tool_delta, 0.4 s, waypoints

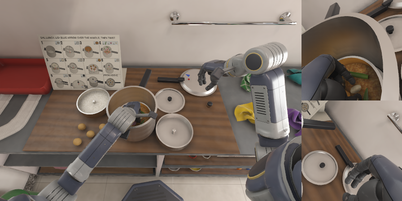R 217 439 389, 0 100 0, -40 0 92, 15, tips 15 31 125, 24 62 125, 6 62 126, -10 41 66, -21 39 60. L -57 630 349, 14 99 4, 3 3 -100, 10, tips 15 -28 124, 15 -64 126, 7 -42 72, -10 -40 65, -21 -39 59. Base. Head -9 54. Camera 693, 0 82 58, 100 0 0

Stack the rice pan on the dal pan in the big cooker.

R500500500500500500499t500500500i500500500m500499500r500500499l499500500 L503499478500500500499t500498500i499499500m499499502r500500500l500500500 B500500500 E501500
